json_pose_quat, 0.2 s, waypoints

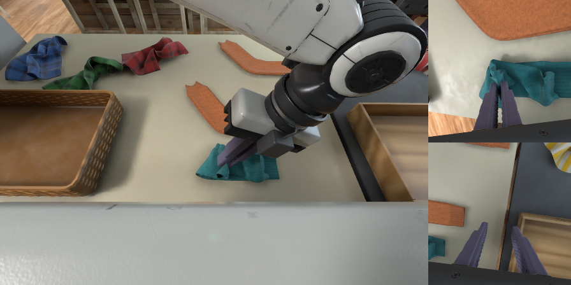R 418 -299 916, 0 0 -100, -1 -100 0, 45. L 283 -25 819, 1 40 -92, -2 -92 -40, 7. Base. Head 0 60. Camera 137 0 1145, 50 0 -87, 0 -100 0
{"right": {"position": [0.418, -0.299, 0.916], "rotation": [0.000, -1.000, 0.004, 0.002], "gripper": 0.045}, "left": {"position": [0.283, -0.025, 0.819], "rotation": [0.204, -0.979, 0.013, -0.002], "gripper": 0.007}, "base": [0.000, 0.000, 0.000], "head": [0.000, 1.046]}

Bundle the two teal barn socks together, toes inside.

{"right": {"position": [0.418, -0.300, 0.916], "rotation": [0.001, -1.000, 0.004, 0.002]}, "left": {"position": [0.283, -0.027, 0.812], "rotation": [0.217, -0.976, 0.004, 0.000]}}
